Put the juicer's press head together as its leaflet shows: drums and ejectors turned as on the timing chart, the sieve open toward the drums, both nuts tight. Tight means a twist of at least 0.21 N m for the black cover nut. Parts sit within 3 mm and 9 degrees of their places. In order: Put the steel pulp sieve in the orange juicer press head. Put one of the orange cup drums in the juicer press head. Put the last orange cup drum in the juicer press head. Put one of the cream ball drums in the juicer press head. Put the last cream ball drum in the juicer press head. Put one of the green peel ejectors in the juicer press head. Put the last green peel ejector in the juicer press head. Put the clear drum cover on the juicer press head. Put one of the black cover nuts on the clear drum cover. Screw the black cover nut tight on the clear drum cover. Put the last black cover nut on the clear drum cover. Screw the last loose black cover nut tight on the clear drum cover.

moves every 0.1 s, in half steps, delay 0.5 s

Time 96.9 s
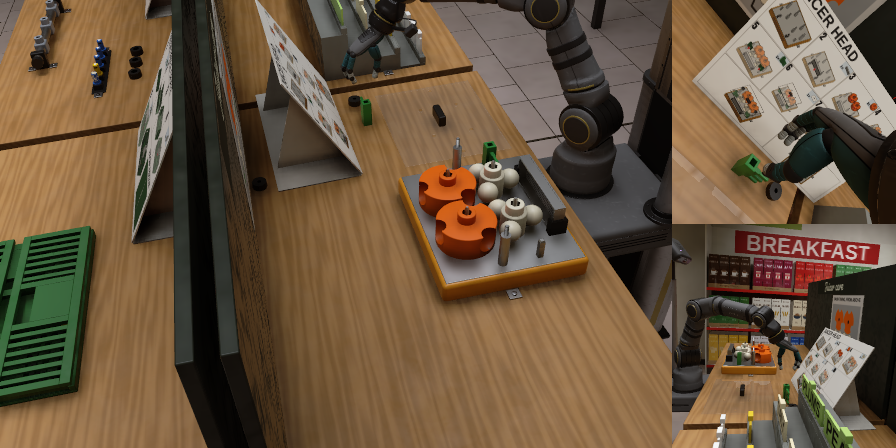C543 R498708598501600500403501475039t512514605i517565605m504565605e594660574

R500534500t501506499i500497500m500498500
R500552500t500502500i500498500
R502562500t500503500m500499500
R502568500t500507499i500496500m500498500
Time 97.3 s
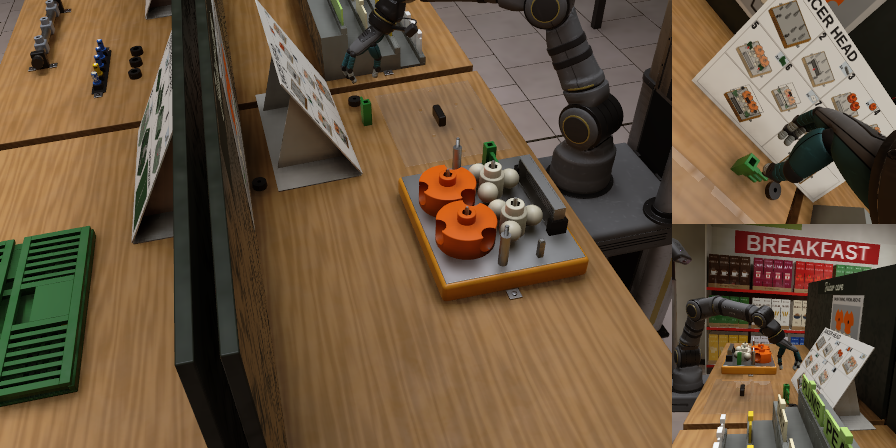C543 R499708598501600500403501475039t512514605i517565605m504565605e594660574

R502570500t500501500i500499500m500499500
R502566500498500502500t500498500
R502558500
R500540500
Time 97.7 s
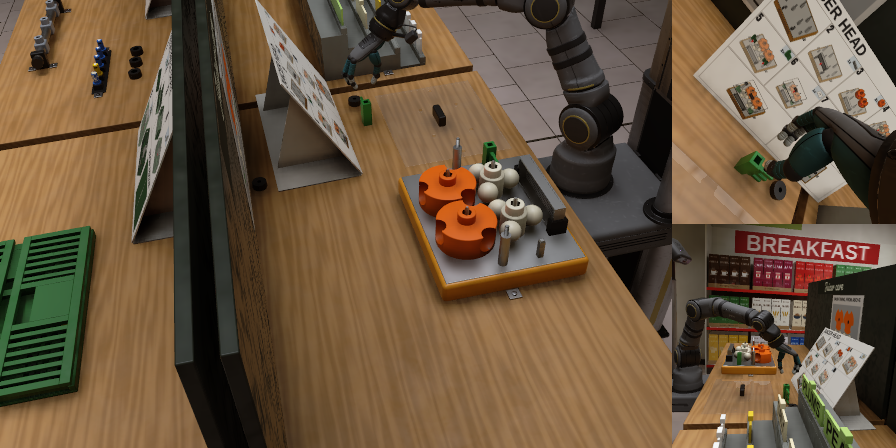C543 R499713598501600500403501475033t513518604i517563605m504563605e594660574

hold
R500508500
hold
hold
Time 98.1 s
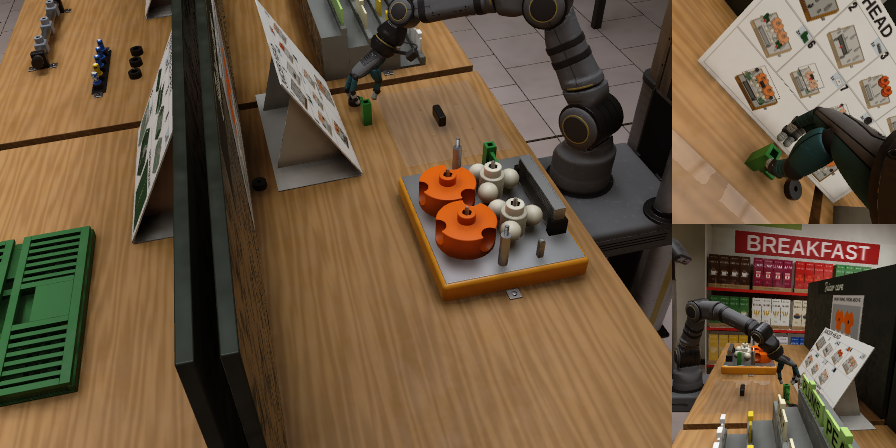C543 R499723598500600500403500475030t513519604i517562605m504562605e593661576

hold
Rt500504500i500496500m500496500
hold
Rt500504500i500496500m500495500
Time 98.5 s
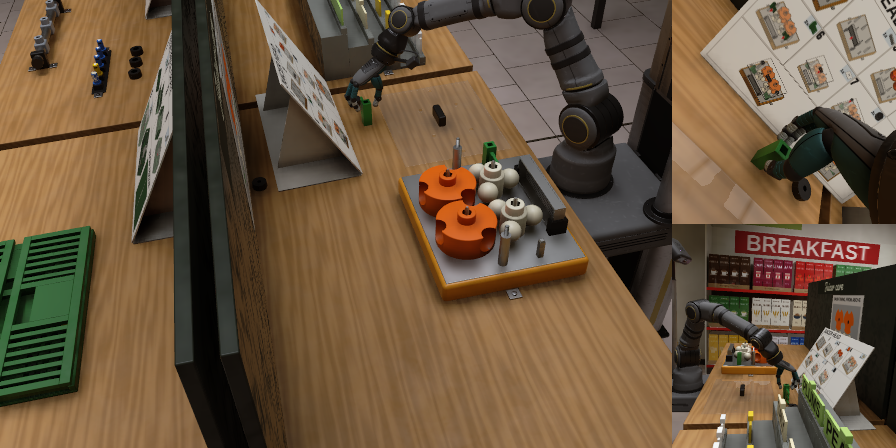C543 R499727598500600499403500475032t513518604i517562605m504562605e593661577

Rt500503500i500496500m500495500
Rt500503500i500496500m500496500
Rt500503500i500496500m500495500
Rt500503500i500496500m500495500
Rt500499500i500499500m499500500
